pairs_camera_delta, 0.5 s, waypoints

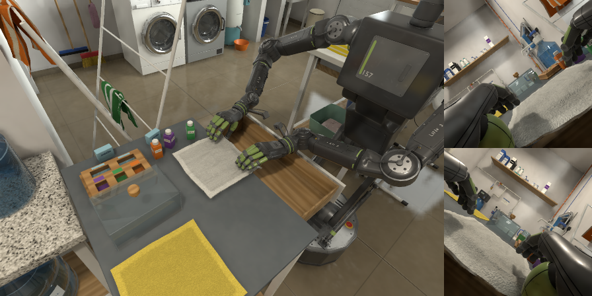R -9 -32 941, -47 88 9, -41 -12 -90, 76, tips 15 1 124, 21 92 125, 4 93 125, -13 93 121, -28 93 108. L 86 61 851, -67 70 25, 60 31 74, 76, tips 15 -1 124, 21 -92 125, 4 -93 125, -13 -93 122, -28 -94 107. Base. Camera 1495, 6 -72 -70

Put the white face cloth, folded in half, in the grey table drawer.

R: position x=+2 y=-17 z=-16 grip=-1 thumb thumb_x=+0 thumb_y=+0 thumb_z=+0 index index_x=+0 index_y=+0 index_z=+0 middle middle_x=+0 middle_y=+0 middle_z=+0 ring ring_x=+0 ring_y=+0 ring_z=+0 little little_x=+0 little_y=+0 little_z=+0 | L: position x=+2 y=-16 z=-16 grip=-1 thumb thumb_x=+0 thumb_y=+0 thumb_z=+0 middle middle_x=+0 middle_y=-1 middle_z=+0 ring ring_x=+0 ring_y=+0 ring_z=+0 little little_x=+0 little_y=+0 little_z=+0 | base forward=+0 left=+0 turn_left=+0.0
